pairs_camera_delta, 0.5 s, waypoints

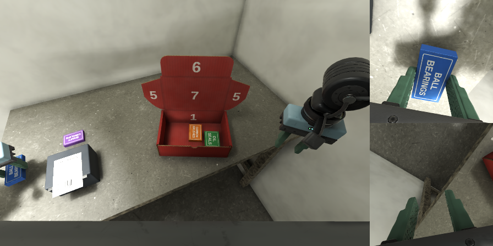R 281 61 455, -1 62 79, -93 -29 22, 40. L -525 141 510, -13 45 88, -86 40 -33, 45. Base. Head 0 52. Camera 546, 0 -62 -79

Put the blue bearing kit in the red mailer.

R: position x=+0 y=+0 z=+0 | L: position x=+74 y=-54 z=-24 rotation rx=+0.2 ry=+2.0 rz=+2.5 grip=-3 | base forward=+0 left=+0 turn_left=+0.0 | head pan=+0.1 tilt=-0.1
